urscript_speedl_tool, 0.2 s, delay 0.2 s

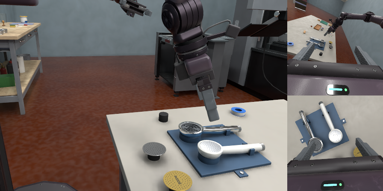R 155 199 486, 37 93 -2, -6 0 -100, 110. L -27 -2 1053, 24 7 -97, -91 -33 -25, 110. Camera 356, 1 35 93, 100 -4 0

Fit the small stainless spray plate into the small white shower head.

speedl(in_tool([0.000, 0.000, 0.000, 0.00, 0.00, 0.00]), a=5) # right
rq_move(0) # right
speedl(in_tool([0.000, 0.000, 0.000, 0.00, 0.00, 0.00]), a=5) # left
rq_move(0) # left
